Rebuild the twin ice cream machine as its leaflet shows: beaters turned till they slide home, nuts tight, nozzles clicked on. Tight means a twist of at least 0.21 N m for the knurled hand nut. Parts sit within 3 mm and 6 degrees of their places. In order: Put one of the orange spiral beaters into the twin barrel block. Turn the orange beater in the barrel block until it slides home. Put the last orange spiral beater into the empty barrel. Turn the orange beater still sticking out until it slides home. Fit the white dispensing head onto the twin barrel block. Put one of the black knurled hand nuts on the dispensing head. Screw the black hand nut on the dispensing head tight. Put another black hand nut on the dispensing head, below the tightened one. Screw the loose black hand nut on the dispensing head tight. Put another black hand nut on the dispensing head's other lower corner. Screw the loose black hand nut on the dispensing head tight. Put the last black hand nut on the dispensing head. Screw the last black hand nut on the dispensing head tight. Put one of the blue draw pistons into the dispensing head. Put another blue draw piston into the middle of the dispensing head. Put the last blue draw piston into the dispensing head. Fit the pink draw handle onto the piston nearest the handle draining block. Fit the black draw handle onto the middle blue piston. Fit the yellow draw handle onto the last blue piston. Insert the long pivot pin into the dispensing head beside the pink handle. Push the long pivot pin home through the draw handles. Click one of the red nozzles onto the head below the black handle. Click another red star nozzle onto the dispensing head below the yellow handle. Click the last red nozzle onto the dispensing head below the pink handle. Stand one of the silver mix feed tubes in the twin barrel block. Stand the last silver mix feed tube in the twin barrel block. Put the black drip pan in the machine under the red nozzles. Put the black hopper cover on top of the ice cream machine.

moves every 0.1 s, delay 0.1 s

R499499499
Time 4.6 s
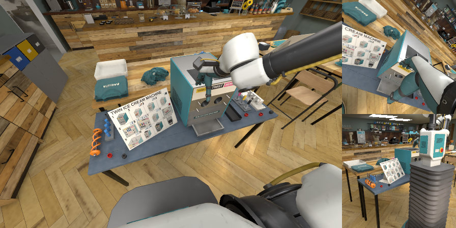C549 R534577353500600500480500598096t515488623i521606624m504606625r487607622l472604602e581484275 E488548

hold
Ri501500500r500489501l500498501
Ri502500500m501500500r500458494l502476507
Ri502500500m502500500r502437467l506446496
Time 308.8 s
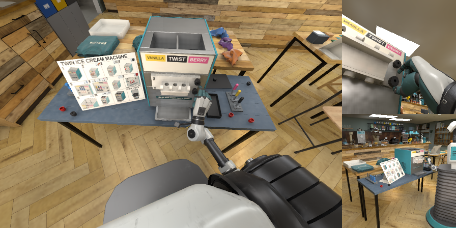C557 R533604357504501600519402500027t509515624i514571625m506543574r490540566l478539559e568626243 E480552

R479519502t507508500i501504501
R495530502t503504500
R512523500t500501500i500501500
R523510499t499499500
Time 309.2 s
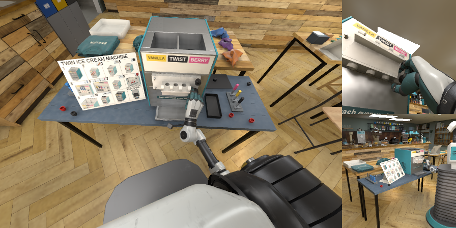C557 R529611358503500600518402499022t517521624i516574626m506543574r490540566l478539559e565627244 E480552

R529504498
R528495499t499499500i498491499
R518477499i498486499
R501467500
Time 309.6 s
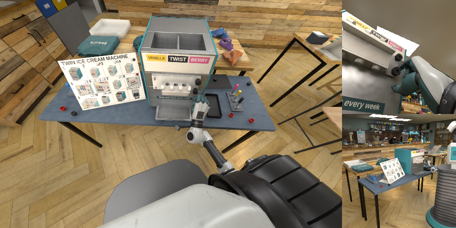C557 R538611358503500600518402499023t516520624i516574626m506543574r490540566l478539559e575623244 E480552

R485476500i499500500
R475488500i500502500
R471492500t503502500
R473502500t507506500
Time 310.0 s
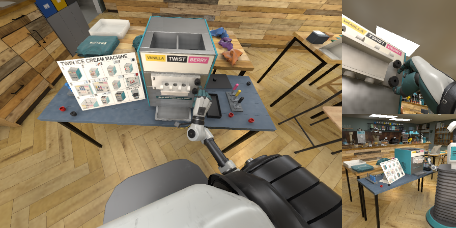C557 R534604358504501600519402500027t510515624i514571625m506543574r490540566l478539559e568626243 E480552

R478519502t507508500
R493530502i500504501
R511523500t500501500i500501500
R523510499
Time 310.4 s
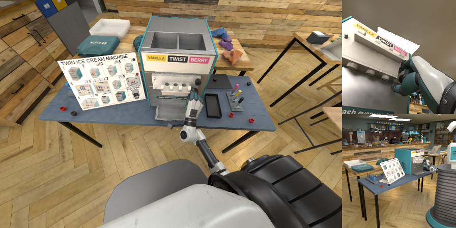C557 R529611358503500600518402499022t517521625i515574626m506543574r490540566l478539559e565627244 E480552

R529504499
R529495499t499499500i497492499
R522478499i496487499
R503468499i499491499
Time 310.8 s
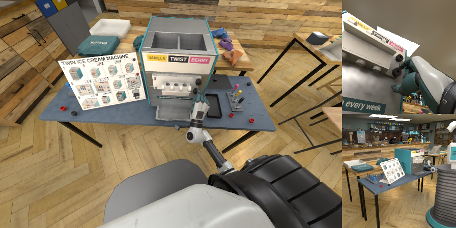C557 R538611358503500600518402499023t516521625i515575625m506543574r490540566l478539559e575623244 E480552

R484476500i500499500
R473488500i500501500
R470492501
R472502501t512502500i501502500
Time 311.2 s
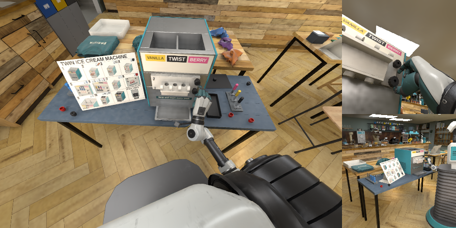C557 R534604358504501600519402500024t505517624i514571625m506543574r490540566l478539559e568626243 E480552

R477518502t513506500
R493529503i501504501
R512524500t500501500i500501500
R524511499t497500500
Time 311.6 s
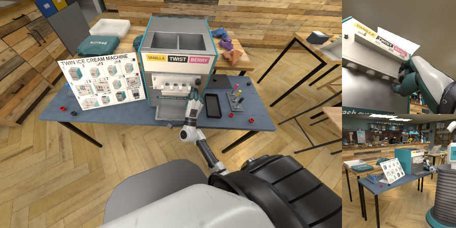C557 R529611358503500600518402499022t518521624i516574625m506543574r490540566l478539559e565627244 E480552

R529504498
R530495499499501501500i496496500
R526478499i494491499
R507469499i498489499
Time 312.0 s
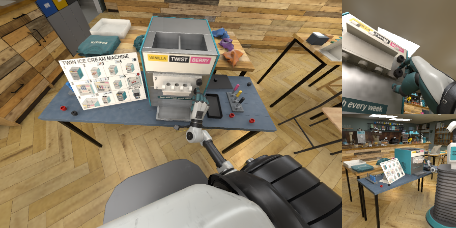C557 R539611358503500600517401499024t515521624i516577626m506543574r490540566l478539559e576623245 E480552

R486475499i499498499
R472488500i499501500
R469493500
R474497500t511501501i501502501
